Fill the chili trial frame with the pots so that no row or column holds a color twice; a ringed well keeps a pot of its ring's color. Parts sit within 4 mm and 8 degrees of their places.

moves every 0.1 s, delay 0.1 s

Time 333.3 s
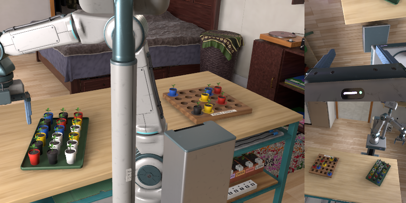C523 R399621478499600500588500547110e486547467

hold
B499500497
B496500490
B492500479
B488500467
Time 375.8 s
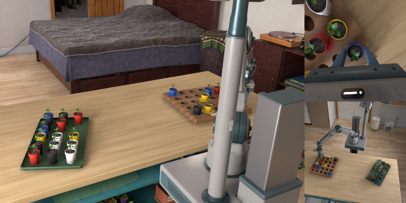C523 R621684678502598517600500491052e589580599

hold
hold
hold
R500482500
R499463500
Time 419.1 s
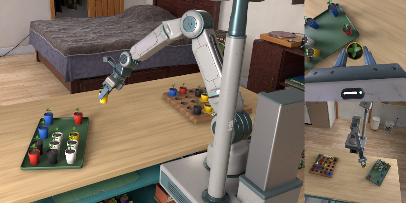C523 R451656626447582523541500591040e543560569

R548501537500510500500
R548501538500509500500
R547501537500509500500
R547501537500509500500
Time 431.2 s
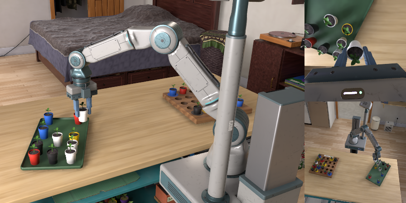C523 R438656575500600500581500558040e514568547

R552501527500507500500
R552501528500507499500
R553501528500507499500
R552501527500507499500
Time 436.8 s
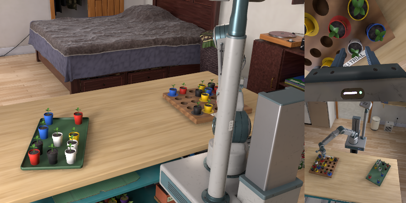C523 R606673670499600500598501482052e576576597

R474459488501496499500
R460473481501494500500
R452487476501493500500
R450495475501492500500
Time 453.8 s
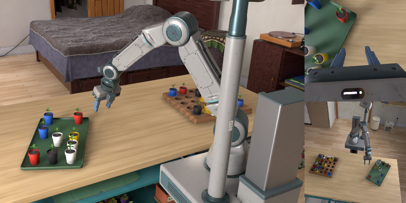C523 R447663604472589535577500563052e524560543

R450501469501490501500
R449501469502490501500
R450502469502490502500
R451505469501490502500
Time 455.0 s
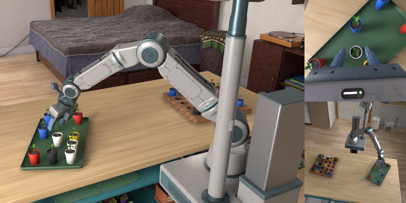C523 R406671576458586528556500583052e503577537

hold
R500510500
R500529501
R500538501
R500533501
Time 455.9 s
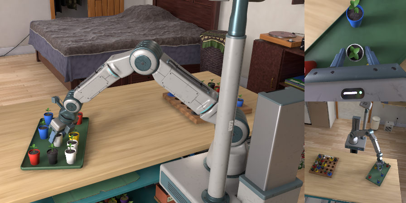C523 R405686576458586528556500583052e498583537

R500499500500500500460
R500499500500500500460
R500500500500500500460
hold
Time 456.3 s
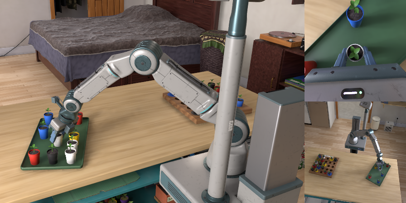C523 R405686576458586528556500583040e498583537

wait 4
R500481500
R501462500
R503447502
R508446507
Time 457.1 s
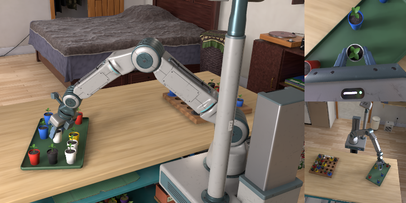C523 R406676576458586528556500583040e503577537

R519454518499502499500
R532466528499503500500
R540481535500504500500
R543491538500504500500
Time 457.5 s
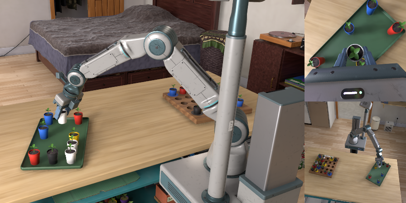C523 R415659585459587529558501581040e514567541

R544497539500505499500
R545498540500505500500
R545498540500504500500
R545499540500504500500
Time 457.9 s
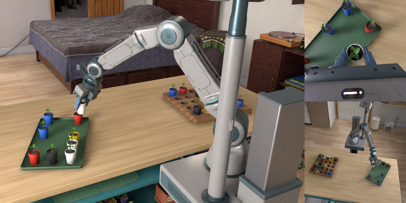C523 R433657602461587531563501577040e524562548

R545499539500504499500
R545499539500505499500
R545498539500505500500
R545499540500504500500
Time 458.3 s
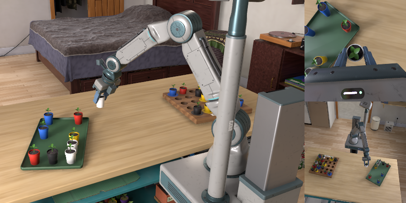C523 R451657618464587534568500573040e533559555

R545499540500504500500
R544498539500504500500
R544498539500505500500
R545499540500505500500
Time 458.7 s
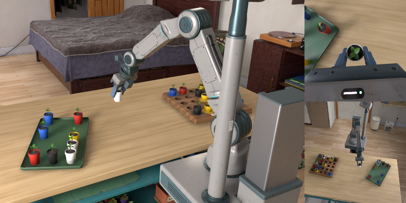C523 R469656635466587536572500569040e542558562

R545499540500504500500
R545499540500504500500
R544498539500504500500
R544499539500504500500
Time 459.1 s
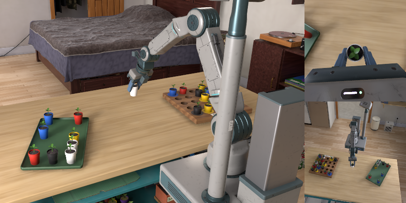C523 R487656652468587538576500565040e550559570

R545499539501505500500
R545499540501505501500
R545498540500504500500
R545499540500504500500
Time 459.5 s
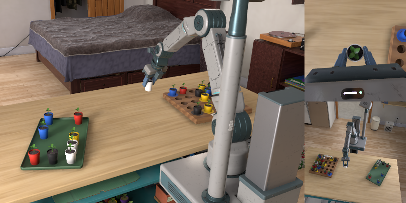C523 R505656669470587540580500560040e557562578

R544499539500504500500
R544499539500505500500
R545498540501505500500
R545498540501505500500
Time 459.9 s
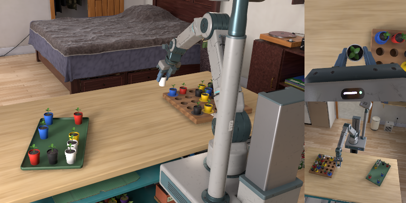C523 R523655686473587541584500554040e564567587

R545498539500504500500
R545499539500504500500
R545500540500505500500
R545500540501505500500
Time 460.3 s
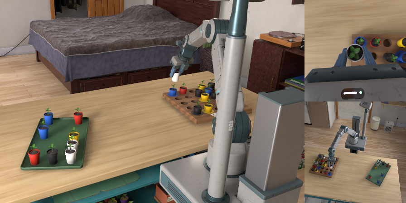C523 R541655703475587543587500549040e570576597

R545503539501504500500
R543510538501504500500
R536525531500504500500
R526538523
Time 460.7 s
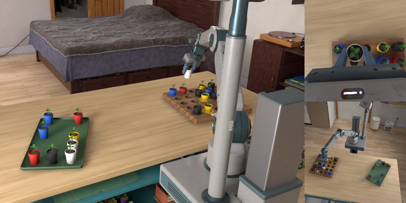C523 R559658719478587544590500544040e576591608

R514542512501502500500
R505537505
R499522500
R499508499
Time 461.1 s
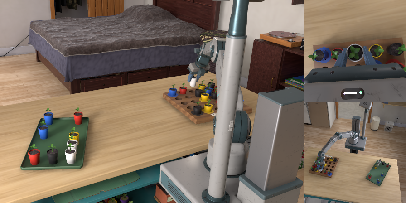C523 R564674724479587545591500542040e578599612

hold
hold
R501509500
R503519500
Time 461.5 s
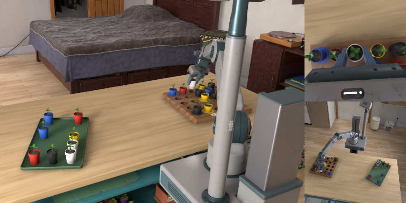C523 R564674724479587545591500542040e578599613

R503525500
R501522501500499500512
R500514500
R500505500500500500500
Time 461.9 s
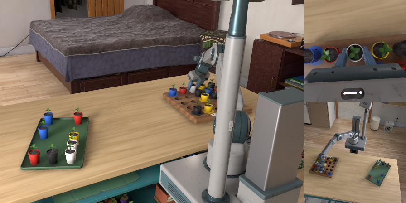C523 R564684724479587545590500543052e579603614

hold
hold
hold
R500482500
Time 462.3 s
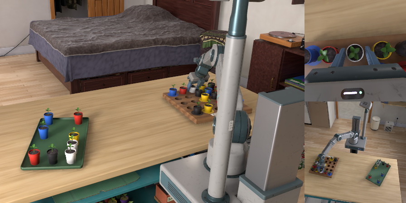C523 R564684724479587545591500542052e579603614

R500462500
R497446498
R493447492499500500500
R481456481498499499500
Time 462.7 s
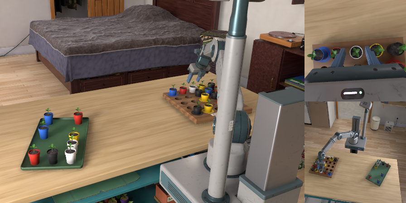C523 R563666723479587545591500542052e578595610

R469470469497498498500
R460485461496498498500
R458495458495498498500
R458501458495498498500
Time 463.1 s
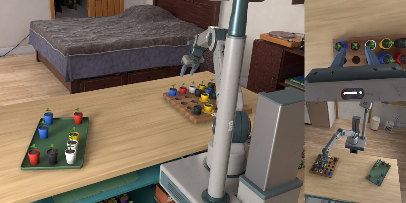C523 R549658708480589540590500545052e571580600

R457502457496498498500
R457502457496499498500
R458502457495499498500
R458502458495498498500
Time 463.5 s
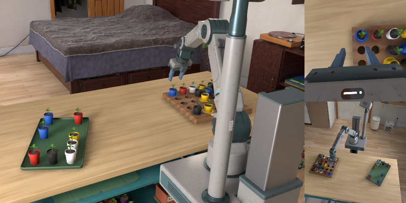C523 R532658690482592535589500546052e562570590

R458502458496498498500
R458502457496498498500
R458502457495498498500
R457503458495498498500
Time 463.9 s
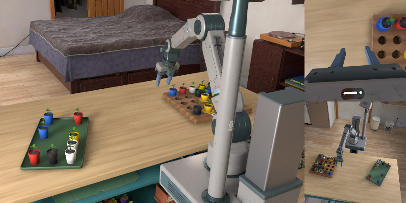C523 R515659672484594529587500549052e554565581

R457502458496498498500
R458502457496498497500
R458502457496498498500
R458503458495498498500
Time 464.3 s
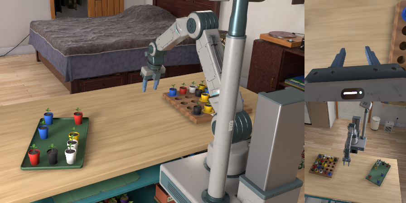C523 R498660654486596524586500551052e546562573

R458502458495499498500
R458501458496499497500
R458502457496498497500
R458502457496498498500
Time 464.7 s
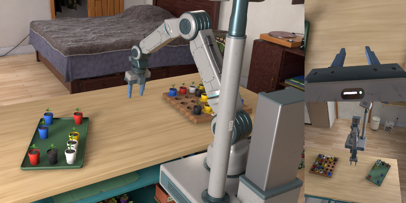C523 R481661636489598518585500553052e538562567

R458502458496498498500
R458502458496498498500
R458502458496498498500
R458502458496498498500
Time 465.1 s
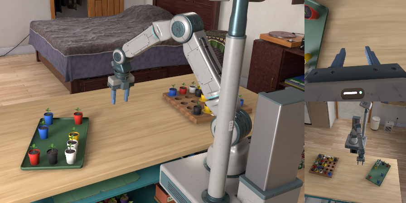C523 R464662618492599512584500555052e530563562

R458502458496498498500
R458502458496498498500
R458502458496498497500
R458502457496499497500
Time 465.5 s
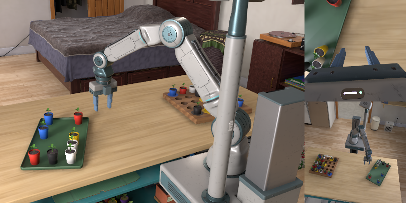C523 R447663600496600507582500557052e520568558

R458503457496499498500
R459506458496498498500
R461511461497498498500
R469518469497499498500
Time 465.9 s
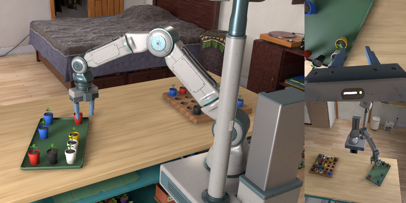C523 R432665584499600502581500559052e512573555

R479522479
R490515491
R497506497
hold
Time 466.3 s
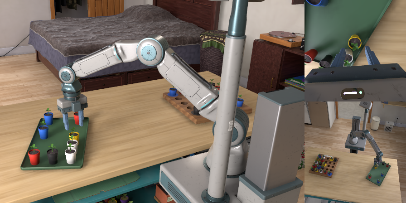C523 R425672576500600500581500559052e503581552

hold
hold
hold
R500519501
R499536502500499500500
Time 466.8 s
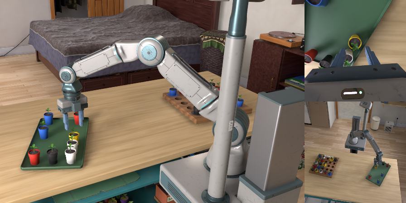C523 R425672576500600500581500559052e503582553

R499539502
R499526500
R501513499
hold
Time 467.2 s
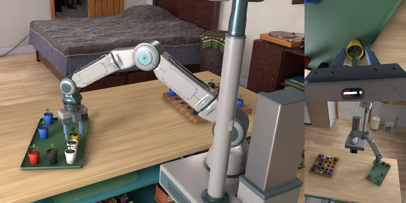C523 R424685577500600500580500560052e500587554

hold
R500499500500500500460
R500499500500500500460
R500500500500500500460
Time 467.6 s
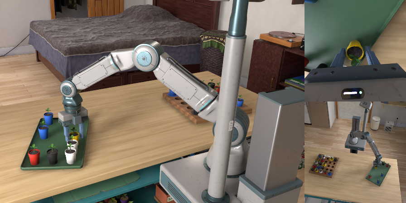C523 R424686577500600500580500560041e500587554

R500500500500500500490
R500500500500500500490
R500500500500500500490
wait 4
R507487507
R515476514500501500500
R528475526
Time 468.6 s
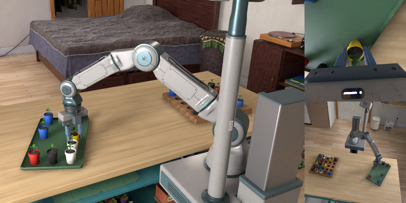C523 R426683578500600500580500560040e502584555

R537485534
R542492540499501500500
R543494540
R543495540500501500500
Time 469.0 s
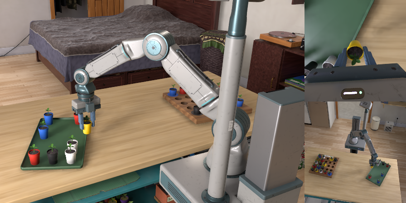C523 R441677593500600499581501558040e513576562

R543496540
R543496540500502500500
R543496540
R543496540
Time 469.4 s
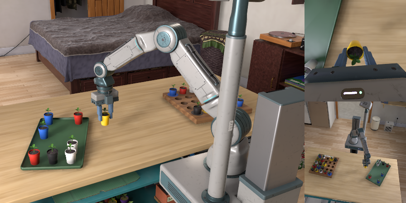C523 R458675610500600499582501557040e522572568

R543496540500501499500
R542496540
R542496540501501500500
R543496540501501500500
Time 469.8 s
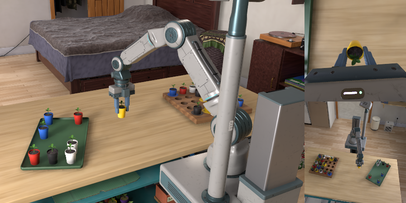C523 R473674625500600499583500556040e528571573

R543496540500502500500
R542496540
R542496540500501500500
R543496540501501500500
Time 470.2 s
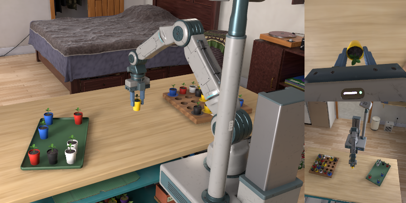C523 R492672644500600499584500554040e538571582

R543496540
R543496540500501500500
R543496540500501500500
R543496541500501500500
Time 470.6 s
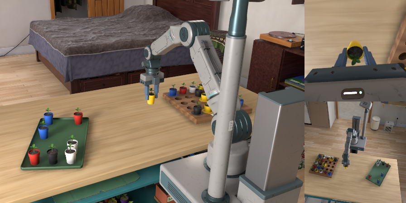C523 R507671659500600500584500554040e544574588

R543496540500501500500
R543497540500502500500
R543497540
R542500540501501500500
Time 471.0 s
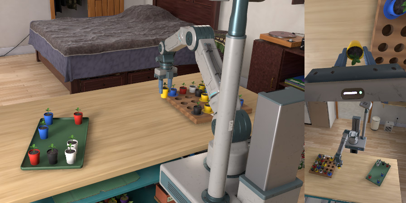C523 R527669678500600499586500552040e553583600

R540505538501501500500
R532513530
R522519521
R510515510
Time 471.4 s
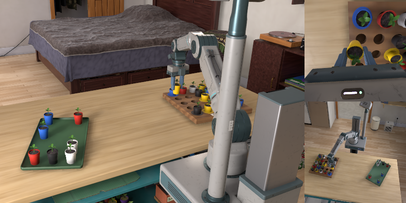C523 R542672692500600499586500551040e558595609

R503506503
hold
hold
R500509499
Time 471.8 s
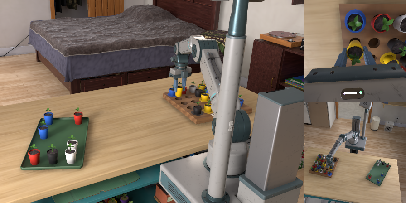C523 R543675694500600500586500551040e558596610

R500517499
R500522499
R500521500500501500512
R500513499
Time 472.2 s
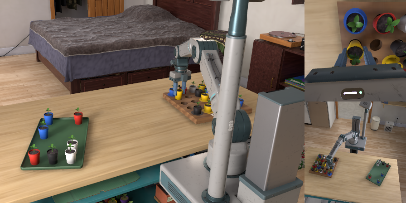C523 R543681694500600500586500551040e558598611

R500505500
hold
hold
hold
R500482500
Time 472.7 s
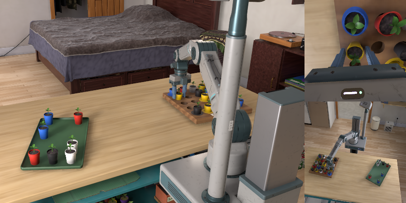C523 R543684694500600500587500550052e558599611

R499464499
R495450498501499501500
R487450495501498501500
R472460490502497502500
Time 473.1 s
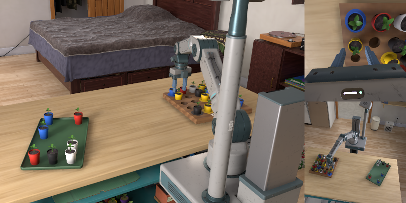C523 R542670693499600501586500551052e558592607

R458474483504496502500
R449488479505495503500
R447495478506495503500
R447500479506494504500
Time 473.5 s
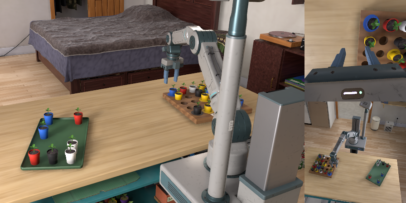C523 R525660686496600506583500556052e552582599

R446501479505494504500
R446501478505495504500
R446501478505495504500
R446501478505494504500
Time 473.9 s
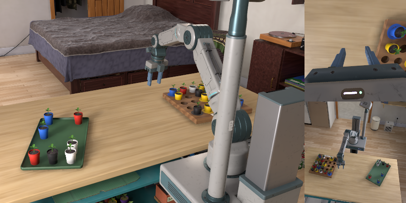C523 R503661676489599513578500562052e545577592

R446502479505494504500
R446502479505495505500
R446501478505495505500
R447500478505495505500
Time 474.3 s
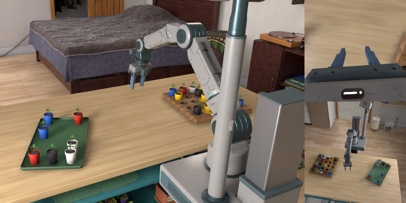C523 R480661667482596519573500568052e537575586

R446501478505494505500
R446502479505494505500
R446501479505495505500
R446501478505495505500
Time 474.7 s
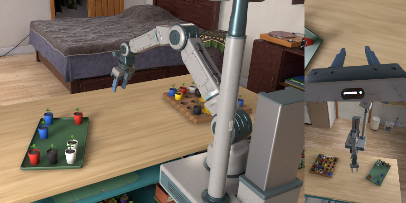C523 R458662657473593524567500574052e529577582

R446501478505495505500
R446501478505494505500
R446501479504494505500
R446502478504495506500
